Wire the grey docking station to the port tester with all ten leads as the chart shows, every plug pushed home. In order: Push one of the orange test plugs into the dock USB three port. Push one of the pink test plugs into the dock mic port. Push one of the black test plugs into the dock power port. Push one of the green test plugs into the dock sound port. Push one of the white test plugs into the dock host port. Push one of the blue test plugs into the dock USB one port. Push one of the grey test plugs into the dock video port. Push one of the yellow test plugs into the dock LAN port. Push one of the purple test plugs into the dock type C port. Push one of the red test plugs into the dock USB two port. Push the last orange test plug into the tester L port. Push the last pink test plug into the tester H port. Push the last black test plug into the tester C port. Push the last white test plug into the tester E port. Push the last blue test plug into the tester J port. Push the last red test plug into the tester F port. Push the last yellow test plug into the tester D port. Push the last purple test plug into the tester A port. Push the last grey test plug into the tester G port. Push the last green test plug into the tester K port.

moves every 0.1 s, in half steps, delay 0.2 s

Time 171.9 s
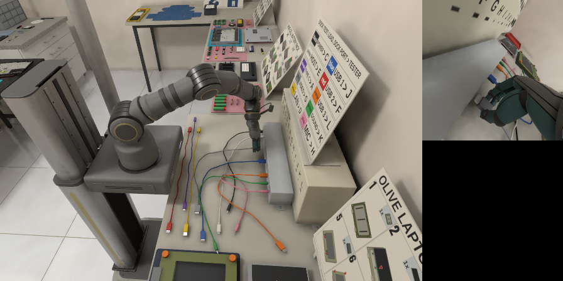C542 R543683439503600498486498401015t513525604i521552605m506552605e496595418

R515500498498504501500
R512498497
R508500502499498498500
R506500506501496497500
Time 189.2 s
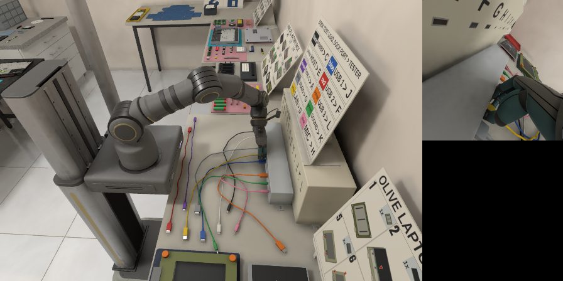C542 R547683430506600497489498401015t508525604i518553606m502553604e496594413

Rt504499500m502507500
Ri501501500m502507501
Rm503506501
Rt502500501
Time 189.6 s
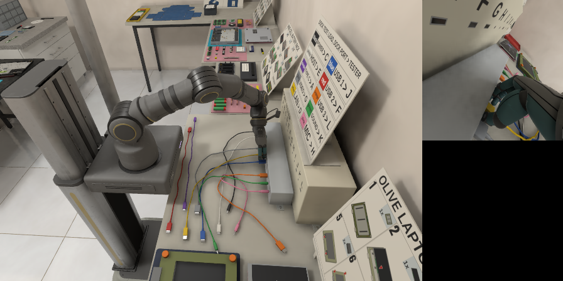C542 R547683430506600497489498401022t511522604i519556606m504557604e496594413

Rt501500501
Rm501505502
hold
R501498497t500501500i500499500m500501502
R492480498500498500500m499497501
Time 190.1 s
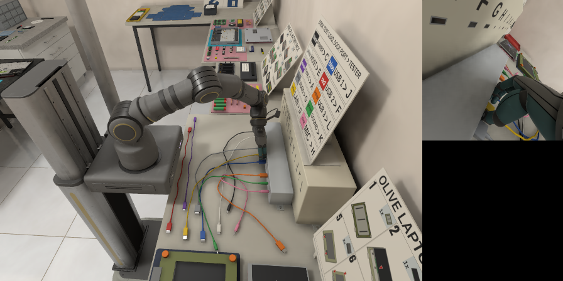C542 R547683430506600497489498401022t513523605i520557606m506559604e496594413

R480458499500494500500
R465448501500480500500m499497500
R451452505500468500500
R439462516500458500500
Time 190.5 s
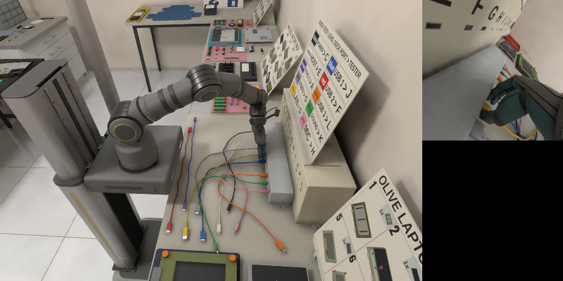C542 R546681430506600497490498401020t513523605i520556606m506557606e495591413

R433472529500456500500
R430482550501454502500
R431490566501454502500e475470513
R429496579501454502500
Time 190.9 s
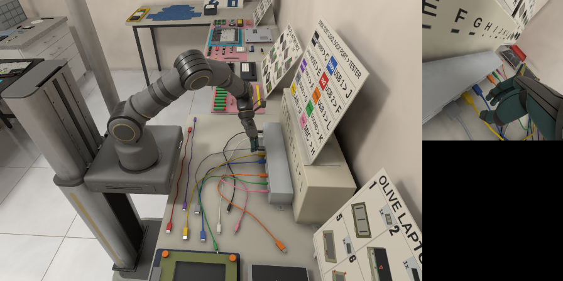C542 R535673433507600499515498401019t513523605i520556606m505555606e487577411

R428498584501454502500
R425498586499454503500
R426498588499454503500
R426498588500454500500
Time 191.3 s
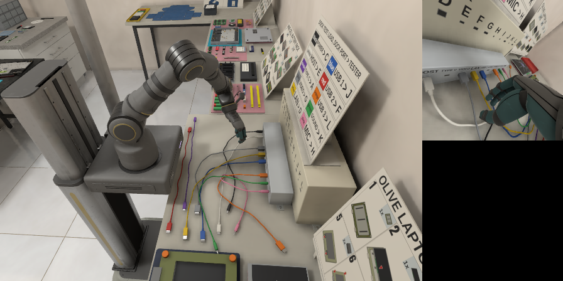C542 R524672445506600501538498408019t513523605i520556606m505555606e485574414

R426500588501454502500
R425498586501454502500
R425498586501454502500
R426498588501454502500
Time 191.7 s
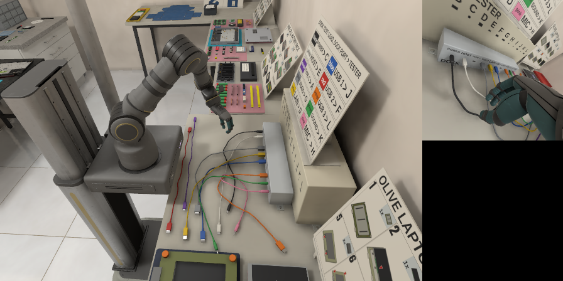C542 R511672460506600502562498422019t513523605i520556606m505555606e482573420

R427500587501454502500
R435500577501454502500
R443502567501454502500
R446508563500454500500
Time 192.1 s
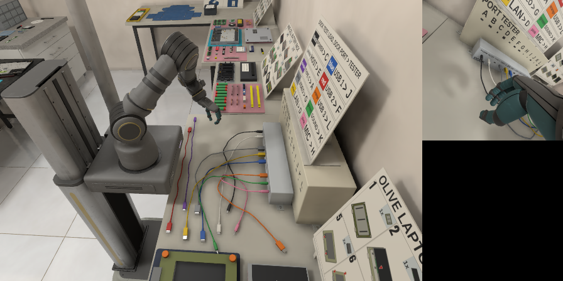C542 R498672476504600503581499442019t513523605i520556606m505555606e479574428

R443516567500454500500
R440524569501454502500
R440532569501454502500
R446536563501456502500
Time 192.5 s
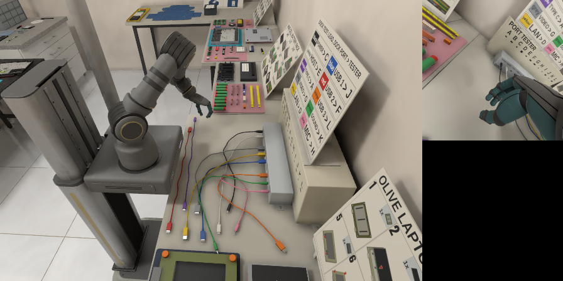C542 R488673488503600504594499466019t513523605i520556606m505555606e478576435

R455536555503458501500
R470524536503472501500
R486512516
hold
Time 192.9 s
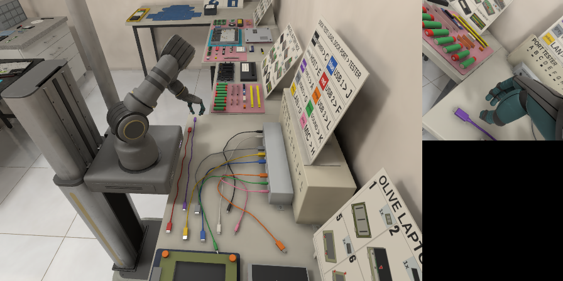C542 R478679500501600504600500492019t513523605i520556606m505555606e476582442

R501500497500498500500
hold
hold
R500520500501502502500e508520509
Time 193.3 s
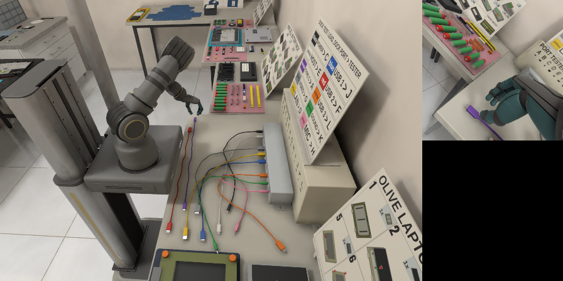C542 R476681502500600505600500499019t513523605i520556606m505555606e476583444

R499542503501504502500
R499558503
R499554503
R500536500
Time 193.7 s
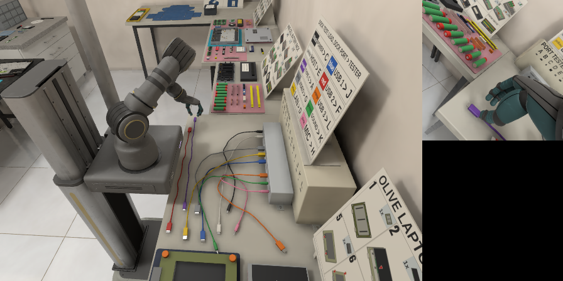C542 R476685502500600505600500498019t513523605i520556606m505555606e477587446

hold
R501504497
Rt500504500i500496500m500497500
Rt500506500i500494500m500495500
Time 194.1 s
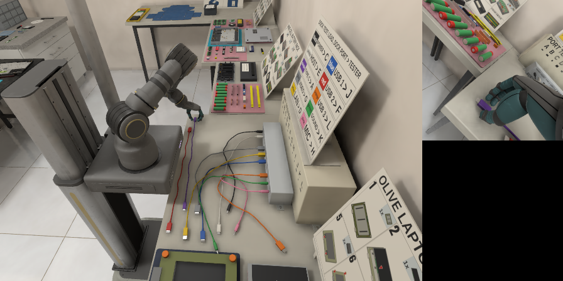C542 R476691503500600505600500497019t513523605i520556606m505555605e477590448

Rt500506500i500493500
Rt500507499i500493499m500495500
Ri500493499m500495500
Rt500504499i500497499m500499500
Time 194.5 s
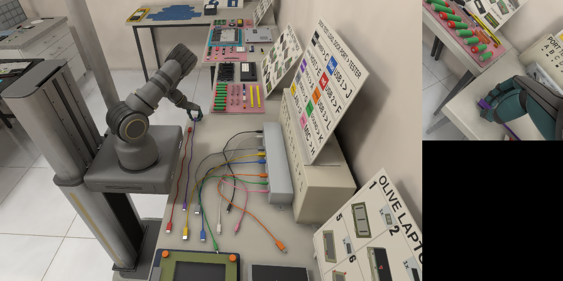C542 R476691503500600505600500498012t513527605i520551606m505551605e477590448

Rt501512496i499495498m500497498
Rt502521492i498492496m500494496
Rt502525489i497489495m500491495
Rt502523490
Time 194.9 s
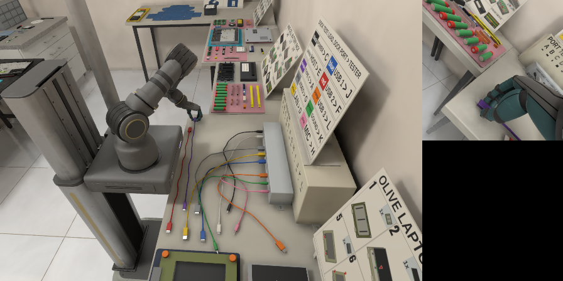C542 R476691503500600505600500497009t513527605i521548606m505549605e477590448

Rt502522491
hold
hold
R506476494500510500500
R511452491500522500500
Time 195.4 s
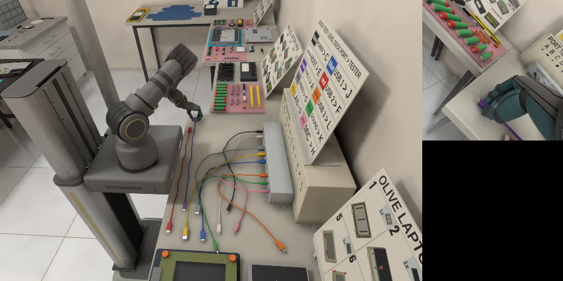C542 R476691503500600505600500497007t513529604i520548605m506549605e477590448

R519440485500532500500
R526450478500538500500
R534466471500542500500
R538476466500544500500
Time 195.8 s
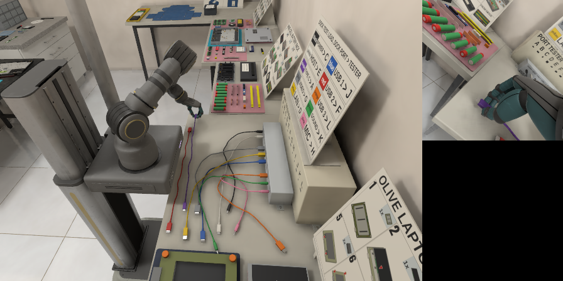C542 R478684501501600505599500485007t513529604i520548605m506549605e477587446

R545480462500544500500
R550482459500544500500
R553484457498546501500
R555484456498546501500
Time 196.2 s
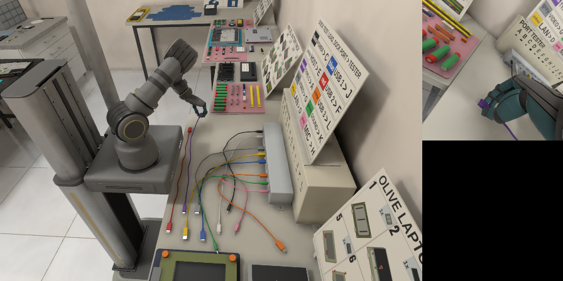C542 R486680495502600505590500457007t513529604i520548605m506549605e479584442

R555484456500546500500
R554484454500546500500t504522491m498490496
R552484455500546500500
R552484455498546501500
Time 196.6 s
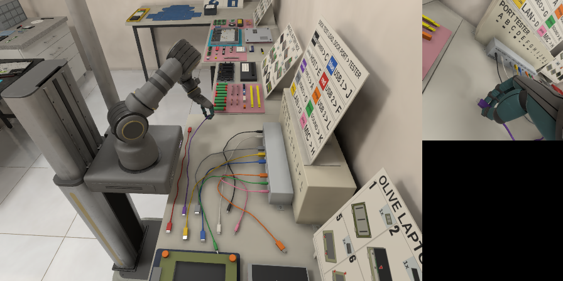C542 R494677488503600504577501437007t513529604i520548605m506549605e481584439

R553486457500546500500
R552488455499544498500
R557490452499544498500
R561492447498544501500
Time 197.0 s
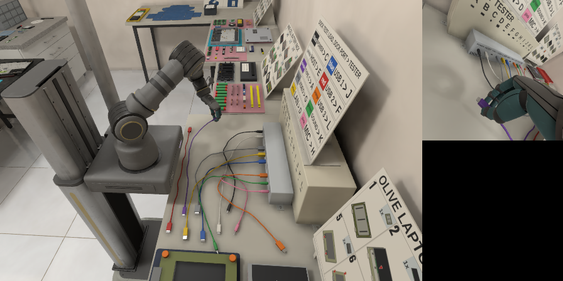C542 R503675481504600503557501418007t514529605i520549605m505548605e483583435

R575492435500546500500
R588494422500546500500e529512456
R597496414500546500500
R599500410500546500500t501522491m500492496
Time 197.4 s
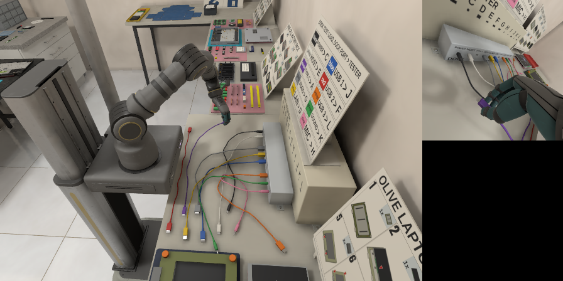C542 R516674470505600502530500405007t514529605i520549605m505548605e487584429

R599504413500546500500
R594508416499542498500
R579518430499534498500
R562528448500524500500
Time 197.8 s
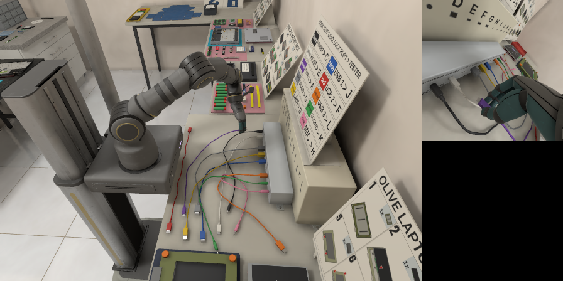C542 R533674455505600500503500400007t513529604i520548605m505549605e492589422

R546542468500514500500
R534548483
R519538493
hold
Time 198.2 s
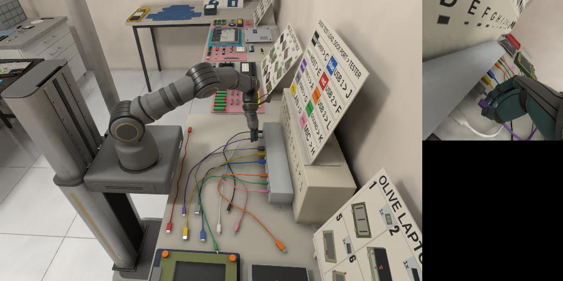C542 R542679448504600499492500400007t513529604i520548605m505549605e495595421

R502504499
hold
Rm499491495
R502498499500502500500
R503498501499510498500
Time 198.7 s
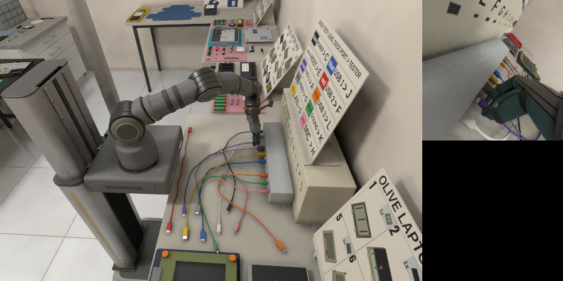C542 R544683448505600499491500400007t513529604i520548605m505549605e496599422

R507498503496518498500
R511498502496516498500
R514498500497510499500
R513500499
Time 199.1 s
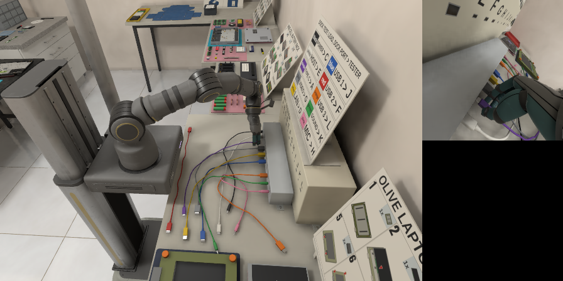C542 R544683448505600498487499401007t513529604i520549605m504549605e496600423

R511500498
R508500502500498500500
R508498505500496500500
R506498501500492500500
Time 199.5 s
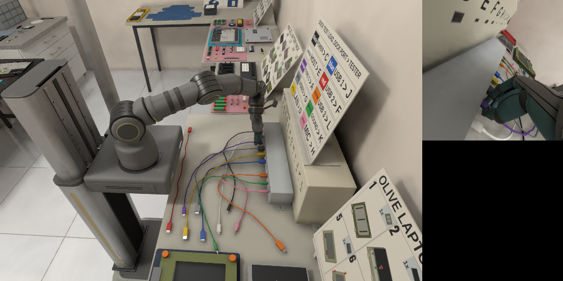C542 R546683448505600497482498402007t513529604i520549605m504549605e497603425

R505500497501490497500
R507500493501490497500
R507500493501490497500
hold
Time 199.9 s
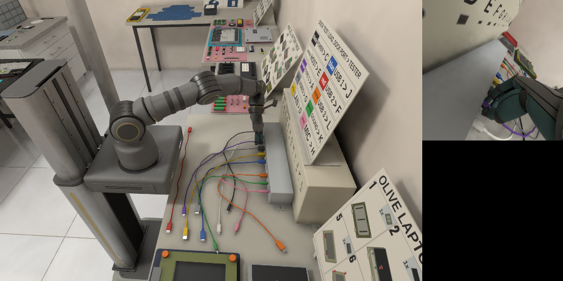C542 R547683449505600497486497401007t513529604i519549606m504549604e496603425

hold
R506500498
hold
hold
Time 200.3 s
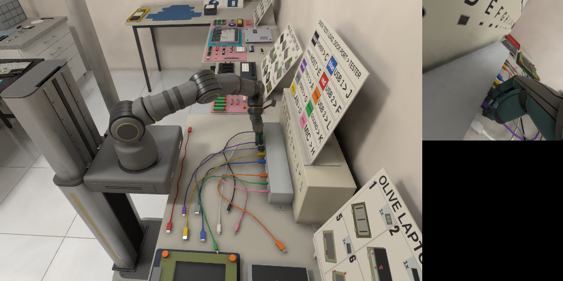C542 R547683448506600497490498401007t511530604i519549605m504549605e496602425

R509500499501500497500t505526488i498485494m501487494
R512500497500502496500t505528487i497484493m501487493
R515500498500504496500m500487493
R517502501500504496500
R517502501
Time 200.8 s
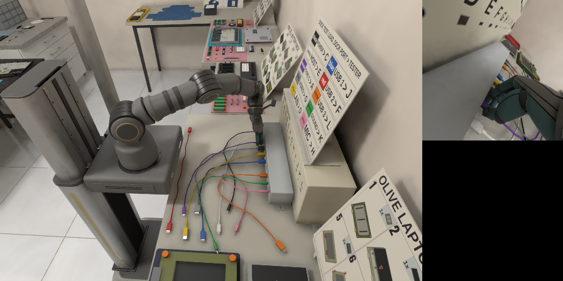C542 R547683448507600497489497401006t511530604i520549605m507549605e496602425

R519502500t508528487i500483493m497487493
R521500499
R519500497
Rt508528486i503482492m502488494
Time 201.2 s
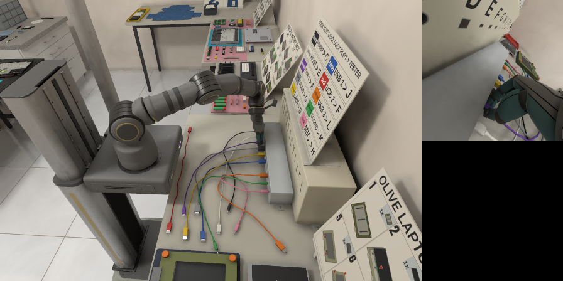C542 R548683448508600496487497401006t509530604i515549605m505549604e496603426

hold
hold
R514500500t505529486i495485494
hold
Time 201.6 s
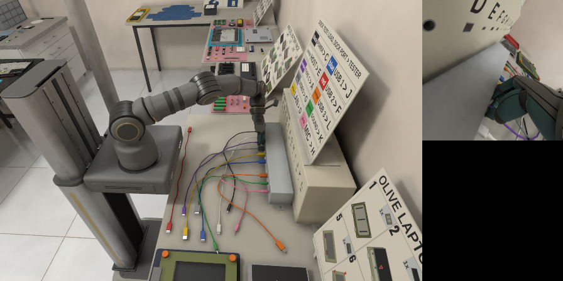C542 R549683448508600496487497401006t511530604i522548606m504549604e497604426

hold
Ri498483493
hold
R501500497501494502500
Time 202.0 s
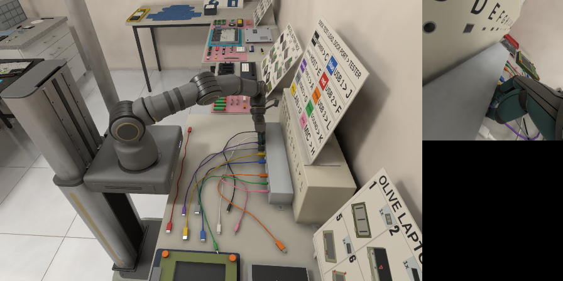C542 R550683448508600496487497401006t509531604i518549606m505550605e497604426

R495500496503488505500
R492500495
R491500496
hold
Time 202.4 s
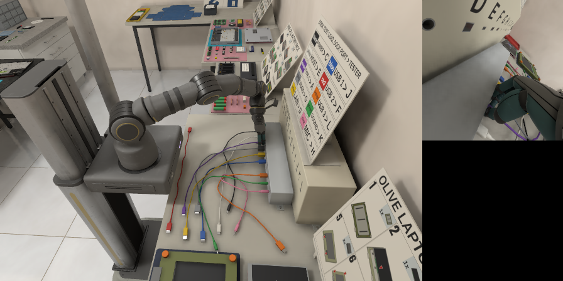C542 R549683448507600496489497401006t511530604i520549606m506549605e497603425

hold
hold
R507500500499504498500
R517502501498510494500
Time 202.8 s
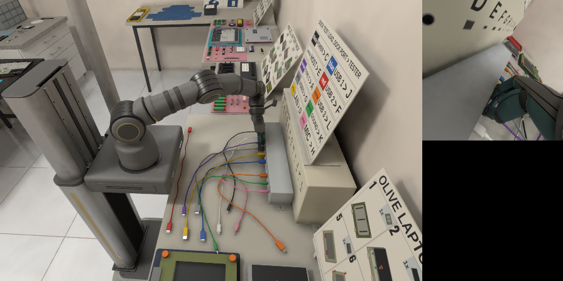C542 R548683448507600497492498400006t512530604i521549606m506549605e497602424

R523502502
R526502500
R525500498
R523502495
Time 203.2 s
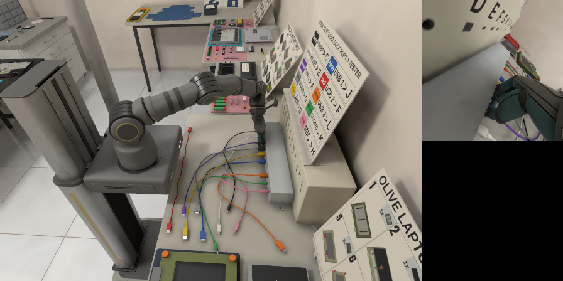C542 R549683448508600496487497401006t510530604i520549606m506550605e496604426

hold
R519502497
R512500497503492501500
R505500497503488505500t505522491i498488495m499490495
R504500495t502508498i499496499m500496499
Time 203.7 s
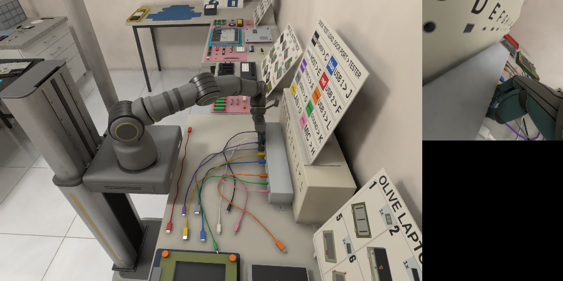C542 R549683448508600496487497401006t509531604i520549606m505550605e497605426

Rt499500500i500501500m500501500
R505500497500496500500t499499500i500501500m500502500
Rt500499500i500502500m500502500
Rt500498499i500503500m500503500
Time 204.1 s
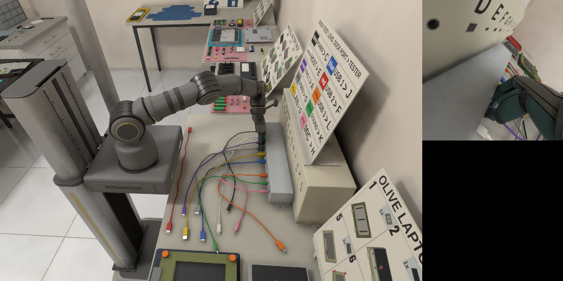C542 R549683448506600497491498400008t509529605i519549606m505550605e497603425

Rt501495499i501507499m500506500
Rt502495500m500507500
Rt503497500i502507499m500508501
Rm500507501
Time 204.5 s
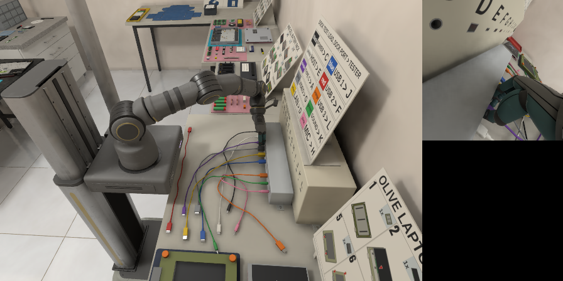C542 R549683448506600497492497400013t509526604i518551606m505552604e497603425

Rt502500500i502505500
Ri502505501
Rm501506502
Ri503505501
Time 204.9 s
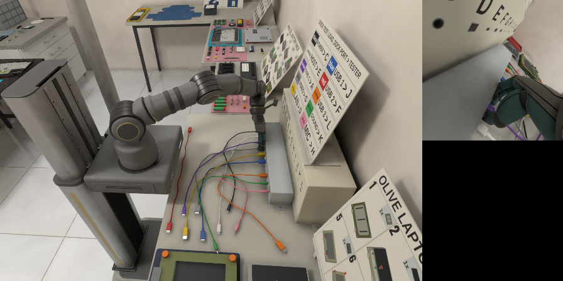C542 R549683448506600497492497400019t512523604i519554604m505556604e497603425

R506500491i503504501
hold
R506496491t500498500i502506501m500508502
R497478492500498500500i502506501
R486456493500492500500m500508502
R467446497501480502500i502505501
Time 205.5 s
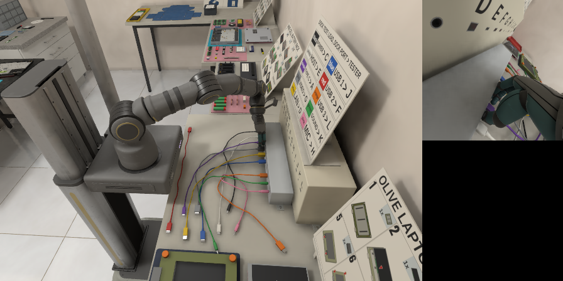C542 R549683448506600497492497400021t513523604i520556605m506558605e497603425

R450448504501466502500m499500500
R435462513501458502500i499498500m500494499
R429470522501454502500i498496500m500493499
R426482536501454502500i498496499m500494499
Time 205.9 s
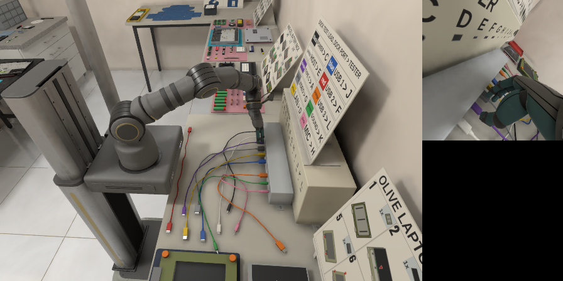C542 R543675448506600498505498400029t512522604i522562606m505564606e493590420

R427490549501452502500
R427496556501454502500
R426498559501454502500
R425498560501454502500
